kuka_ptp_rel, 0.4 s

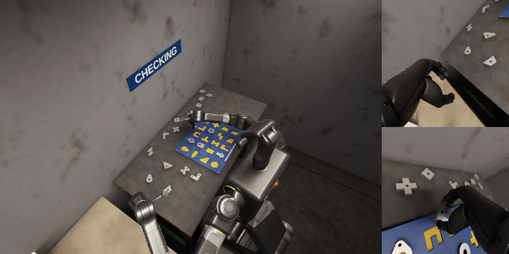R joints 58 30 -54 90 23 -97 75, 579 -216 917, 1 0 -100, 81 -58 0, 41, tips 15 17 124, 24 73 125, 6 73 126, -10 42 56, -22 42 51. L joints 115 105 -95 126 88 -72 13, 332 420 1066, 0 0 -100, -98 18 0, 44, tips 15 -17 124, 24 -76 125, 7 -76 125, -10 -40 66, -21 -39 59. Torso joints 312. Base. Camera -86 518 2050, 44 -48 -76, -75 -66 -3

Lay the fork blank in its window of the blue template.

R: PTP_REL {A1 3.17, A2 -4.62, A3 -4.29, A4 -3.38, A5 1.18, A6 -14.60, A7 22.41}
R: GRIP(25.7)
R: SET_thumb({thumb_x 0.9, thumb_y 2.5, thumb_z -1.1})
R: SET_index({index_x -0.8, index_y -1.1, index_z -0.5})
R: SET_middle({middle_x -0.3, middle_y -1.3, middle_z -0.3})
L: PTP_REL {A1 0.07, A2 -0.07, A3 0.13, A4 0.06, A5 0.04, A6 -0.16, A7 0.13}
L: GRIP(43.4)
